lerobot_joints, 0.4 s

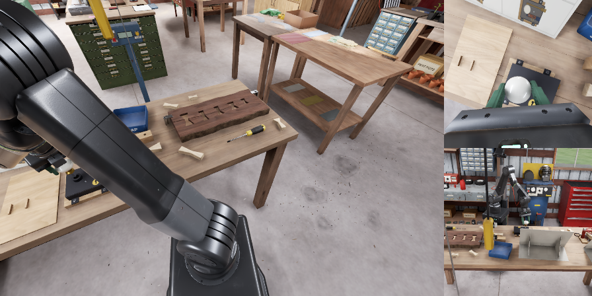R joints -66 38 86 -11 39 30, 374 488 127, 23 23 -95, 69 -72 0, 52. Torso joints 483. Base. Camera -91 -7 663, 66 -9 -74, -13 -99 0
{"j1.pos": -66.3, "j2.pos": 38.2, "j3.pos": 85.8, "j4.pos": -11.2, "j5.pos": 38.8, "j6.pos": 30.0, "grip.pos": 48, "t1.pos": 483.0, "forward.pos": 0.0, "left.pos": 0.0, "turn_left.pos": 0.0}

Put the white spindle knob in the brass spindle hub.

{"j1.pos": -66.3, "j2.pos": 39.0, "j3.pos": 86.2, "j4.pos": -11.4, "j5.pos": 37.8, "j6.pos": 30.3, "grip.pos": 39, "t1.pos": 483.1, "forward.pos": 0.1, "left.pos": -0.1, "turn_left.pos": 0.0}
